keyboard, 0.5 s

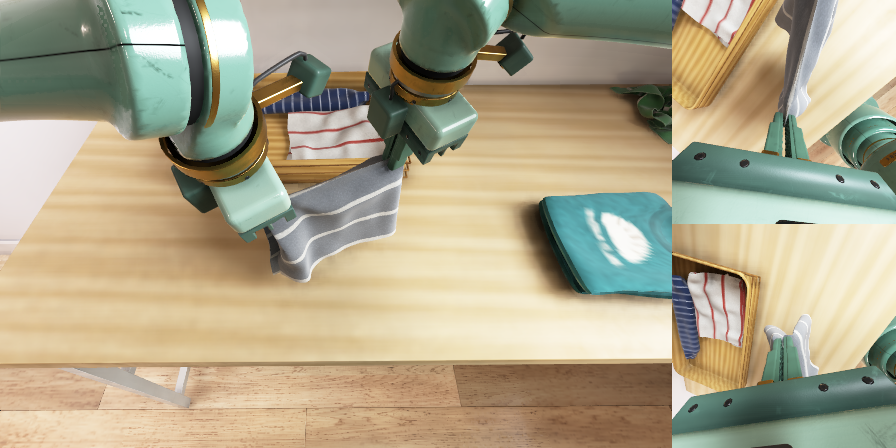R 72 281 304, -5 97 23, 49 23 -84, 2. L -77 283 221, 4 96 28, 49 22 -84, 6. Base. Head 0 54. Camera 1235, 0 81 58, 100 0 0

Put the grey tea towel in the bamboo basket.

R> d10 r14 s24 i5 e18 j5 x2 L> a10 r13 w29 i5 e18 j6 x1
